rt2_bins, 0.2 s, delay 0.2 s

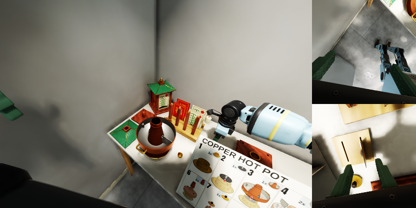R 548 -245 107, 0 0 -100, 88 -47 0, 45. L 240 399 466, 0 0 -100, 0 -100 0, 110. Base. Camera 146 17 614, 77 16 -62, 20 -98 0

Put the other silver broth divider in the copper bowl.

0 128 128 117 128 128 128 188 128 128 128 128 128 128 0 128 128 128
